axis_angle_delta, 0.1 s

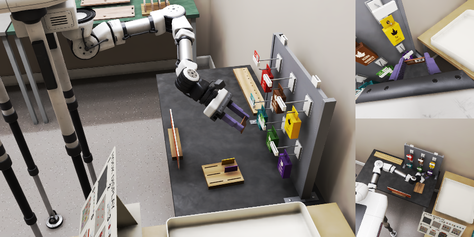R 694 -458 1017, 65 -57 -50, -65 -76 1, 49. Base. Camera 289 -1301 1769, 17 76 -62, 97 -26 -5

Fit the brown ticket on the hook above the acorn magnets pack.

position: 2.7 2.3 3.7; rotation: 0.25 0.20 0.95 10.3; gripper: 4.3
